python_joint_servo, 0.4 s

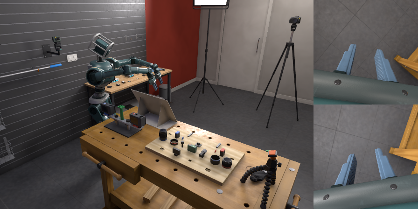R joints 103 -7 -114 60 -89 66 71, 590 72 150, 40 -2 -92, -3 -100 1, 37. L joints 92 57 -102 78 -95 59 22, 603 392 115, 40 -1 -92, -3 -100 0, 37. Torso joints 474. Base. Camera 958 -2176 969, -15 90 -40, 99 16 -1
right.servo_j([1.792, -0.127, -1.987, 1.044, -1.552, 1.156, 1.237])
right.gripper.move(0.037)
left.servo_j([1.612, 0.999, -1.774, 1.362, -1.666, 1.022, 0.380])
left.gripper.move(0.037)
torso.move(0.474)
base.move(0.000, 0.000, 0.000)

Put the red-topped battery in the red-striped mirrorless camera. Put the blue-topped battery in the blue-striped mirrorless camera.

right.servo_j([1.792, -0.127, -1.987, 1.044, -1.553, 1.156, 1.238])
left.servo_j([1.611, 1.000, -1.774, 1.363, -1.667, 1.020, 0.380])
base.move(0.052, 0.047, -0.081)
